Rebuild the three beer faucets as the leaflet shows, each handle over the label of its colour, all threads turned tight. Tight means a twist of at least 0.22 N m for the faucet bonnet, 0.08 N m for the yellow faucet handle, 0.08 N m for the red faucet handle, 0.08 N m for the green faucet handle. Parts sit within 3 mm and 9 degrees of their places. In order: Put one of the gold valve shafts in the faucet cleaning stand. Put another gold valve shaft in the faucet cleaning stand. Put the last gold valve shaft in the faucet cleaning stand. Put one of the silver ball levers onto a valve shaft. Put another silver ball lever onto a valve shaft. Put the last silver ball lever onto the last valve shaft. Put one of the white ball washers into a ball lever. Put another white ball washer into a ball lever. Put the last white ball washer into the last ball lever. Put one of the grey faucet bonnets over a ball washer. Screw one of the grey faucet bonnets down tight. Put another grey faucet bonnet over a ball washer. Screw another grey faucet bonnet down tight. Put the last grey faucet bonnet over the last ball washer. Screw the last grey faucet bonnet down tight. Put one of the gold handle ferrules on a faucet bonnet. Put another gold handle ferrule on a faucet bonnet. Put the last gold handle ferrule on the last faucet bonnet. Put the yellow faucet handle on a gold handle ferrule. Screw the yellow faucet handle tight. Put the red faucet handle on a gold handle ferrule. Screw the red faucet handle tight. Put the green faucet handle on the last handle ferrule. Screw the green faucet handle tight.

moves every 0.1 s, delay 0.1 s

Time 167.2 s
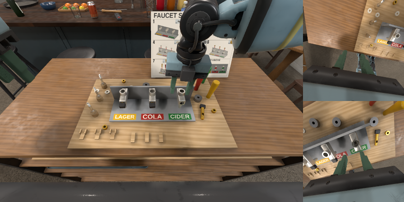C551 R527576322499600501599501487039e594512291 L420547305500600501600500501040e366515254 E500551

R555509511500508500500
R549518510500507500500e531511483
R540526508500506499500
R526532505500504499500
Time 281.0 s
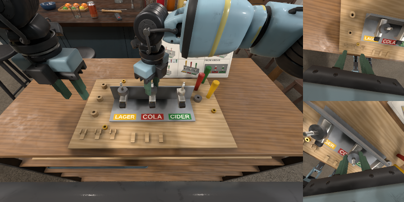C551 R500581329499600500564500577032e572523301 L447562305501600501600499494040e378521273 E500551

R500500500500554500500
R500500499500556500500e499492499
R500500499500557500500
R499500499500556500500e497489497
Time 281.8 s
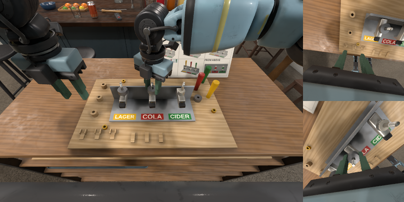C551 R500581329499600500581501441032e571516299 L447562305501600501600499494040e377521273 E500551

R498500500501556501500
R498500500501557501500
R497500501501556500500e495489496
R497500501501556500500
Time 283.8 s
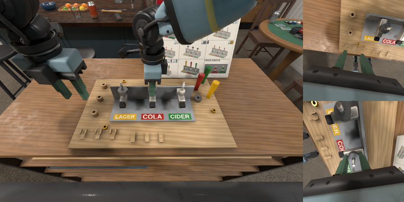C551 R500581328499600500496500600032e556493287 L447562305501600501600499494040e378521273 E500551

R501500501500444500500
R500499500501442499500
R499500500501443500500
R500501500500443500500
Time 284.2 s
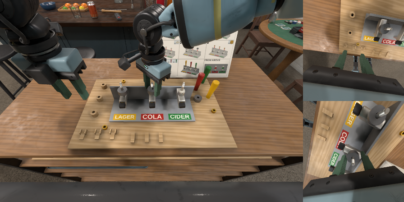C551 R500581329499600501427499568043e564501293 L447562305501600501600499494040e377521273 E500551

R501500500500443500500
R500500500500442500500
R499500500500442499500
R500500500500443499500
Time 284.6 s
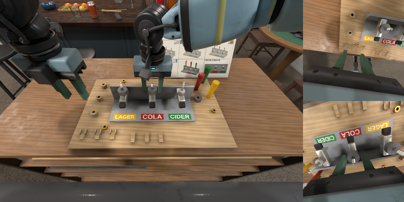C551 R500581328499600500401499487043e568508296 L447562305501600501600499494040e377521273 E500551

R500500500500443500500e505511504
R500500500500443500500
R500500500500443500500
R500501500500443500500e504510503
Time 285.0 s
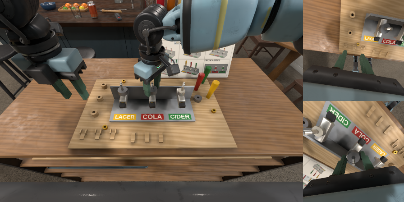C551 R500581329499600501446500416043e570513298 L447562305501600501600499494040e377521273 E500551

R500500500500442500500
R499500500500442500500
R500500500500443500500e500506502
R500500500500443499500
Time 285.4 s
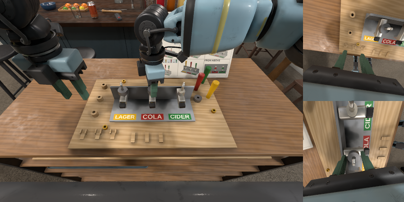C551 R500581329499600501530501405043e571518300 L447563305501600501600499494040e378521273 E500551

R500500500500443499500
R500500500500443500500
R500500500500442500500
R500500500500442500500e501505501
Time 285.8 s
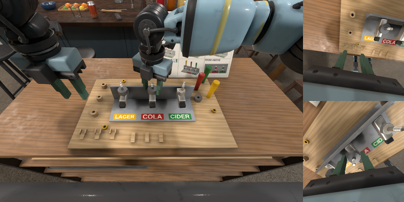C551 R500581328499600501588501452043e572521300 L447562305501600501600499494040e378521273 E500551

R500500500500443500500
R500501500500443499500
R500501500500443499500
R500500500500447500483e499503501
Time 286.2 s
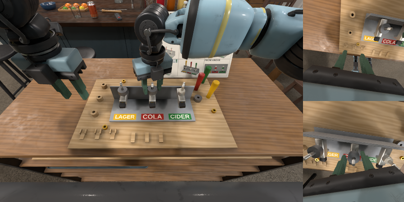C551 R500581328499600501593501537043e572524301 L447562305501600501600499494040e378521273 E500551

R500500500500466500500
hold
hold
R500500500500500500500
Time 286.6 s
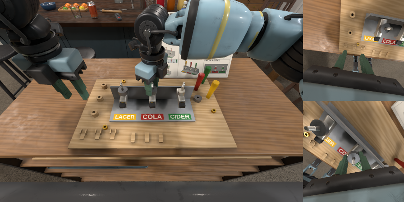C551 R500582329499600500554500584033e572525301 L447563305501600501600499494040e378521273 E500551

hold
R500500500500500500490
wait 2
R500500500500524500500
R500500500500549500500
R500500500500557500500
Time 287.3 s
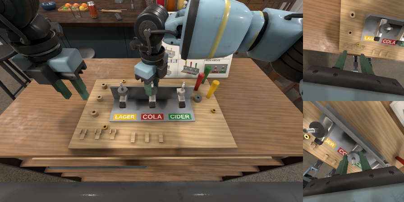C551 R500581329499600500558500582033e572525301 L447563305501600501600499494040e378521273 E500551

R500500500500557500500
R500500500500557500500e499490498
R499500500500558500500
R499500500500558500500
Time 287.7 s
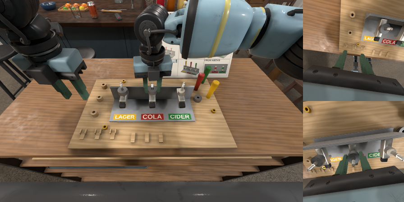C551 R500581329499600500600501499033e572522300 L447563305501600501600499494040e377521273 E500551

R499500499500557501500
R498500500500557501500
R498500500500557500494e497489497
R498500500501557501500
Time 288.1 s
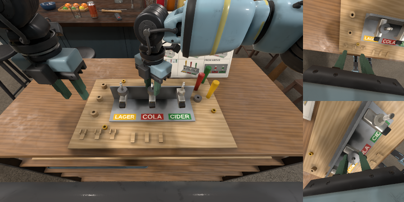C551 R500581328499600500571500430032e571519300 L447562305501600501600499494040e377521273 E500551

R498500501501558501492
R498500501500558501500
R498500501500557501500
R498500501501557500500e496488496
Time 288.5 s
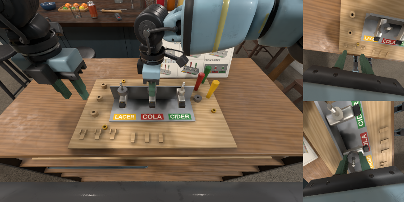C551 R500581328499600500481500402032e570515299 L447562305501600501600499494040e377521273 E500551

R498500501501558500500
R498500502501558501500
R499500502501557500500e495487495
R499500502501557500500
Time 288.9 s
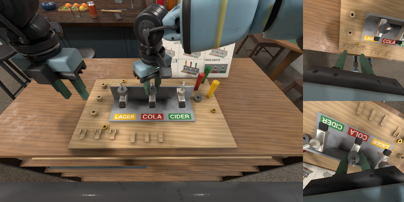C551 R500581328499600500412499452032e569511297 L447562305501600501600499494040e377521273 E500551

R499500502501557500500
R499500502501558500500
R499501502501558500500e491485493
R500501502501558500500
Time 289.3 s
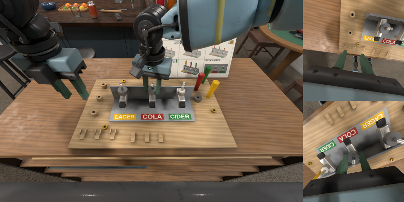C551 R500581328499600500407499536032e566505295 L447562305501600501600499494040e377521273 E500551

R500501502501557500500
R500501502500557500500
R500501502500554500500
R500501502501534500500
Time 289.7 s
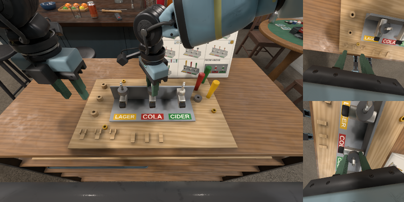C551 R500581328499600500467500595032e563499292 L447562305501600501600499494040e378521273 E500551

R500501501500508500511
R501500501500477500500e501502502
R501500501501454499500
R500500500501444500500
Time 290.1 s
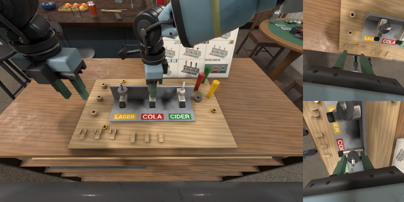C551 R500582328499600500482500598043e561498291 L447562305501600501600499494040e378521273 E500551

R499501499500443500500
R500500500500443500500
R500500501500443500500
R500500500500442500500
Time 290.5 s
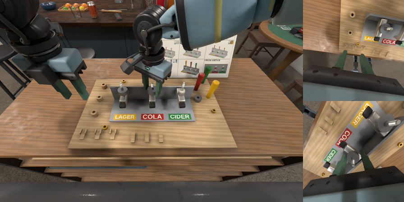C551 R500582328499600500414499550043e566504294 L447563305501600501600499494040e378521273 E500551

R500500500500442500500
R500500500500443500500e504510504
R500500500500443500500
R500500500500443500500
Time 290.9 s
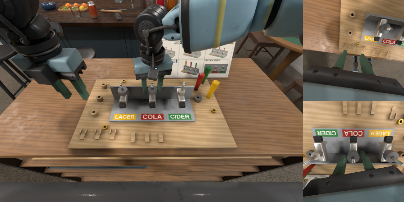C551 R500582329499600500403499476043e568510297 L447563305501600501600499494040e378521273 E500551

R500501500500443500500
R500500500500442500500e503507502
R500500500500442500500
R500500500500443500500
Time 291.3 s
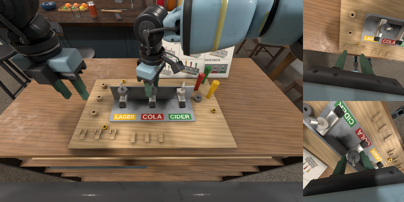C551 R500582328499600500466500406043e570514298 L447562305501600501600499494040e377521273 E500551

R500501500500443500500
R500500500500442500500
R499500500500443500500e501508502
R499500500500443500500
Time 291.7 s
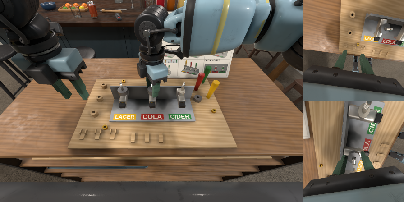C551 R500582328499600500551501414043e571519300 L447562305501600501600499494040e378521273 E500551

R500500499500442500500
R501500500500443500500e501504501
R500500500500443500500
R500500500500442500500
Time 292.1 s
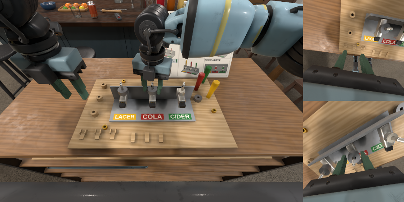C551 R500581328499600500599501483043e572522300 L447562305501600501600499494040e378521273 E500551

R500501500500442499500
R500500500500443500500
R500500500500447500483e499503501
R500500500500467500500
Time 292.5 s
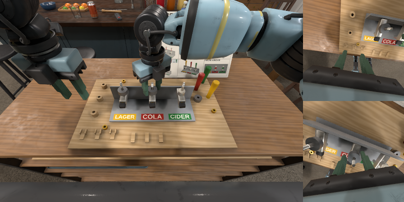C551 R500582328499600500582501557043e572526301 L447562305501600501600499494040e378521273 E500551

R500500500500488500500
hold
hold
hold
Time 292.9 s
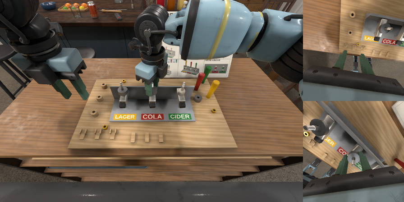C551 R500582328499600500553501585033e572526301 L447562305501600501600499494040e378521273 E500551

R500500500500500500490
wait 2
R500500500500524500500
R500500500500549500500
R500500500500557500500
R500500500500557500500e500491498
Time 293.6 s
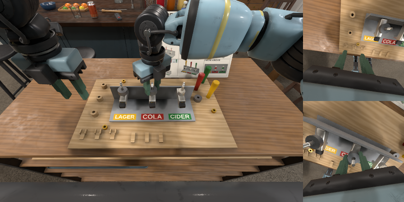C551 R500582328499600500586501551032e572525301 L447562305501600501600499494040e378521273 E500551

R500500500500557500500
R499500500500558500500
R499500500500558500500
R499500500500557500500
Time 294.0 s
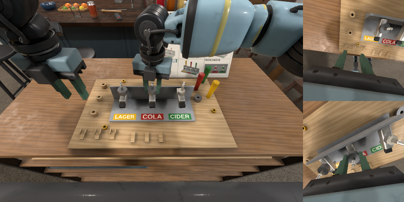C551 R500582328499600500594501467032e572522300 L447562305501600501600499494040e377521273 E500551

R499500500500557500500e497491498
R499500500500558500500
R498500500500558500500
R498500501500557500500
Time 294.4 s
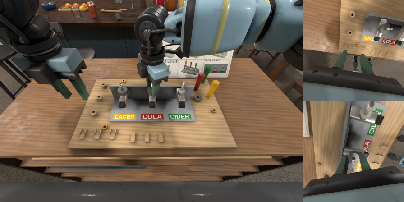C551 R500582328499600500535500406032e571519300 L447562305501600501600499494040e377521273 E500551

R498500501500557500500e496489497
R498500501500558500500
R498500501500558500500
R498500502501558500500
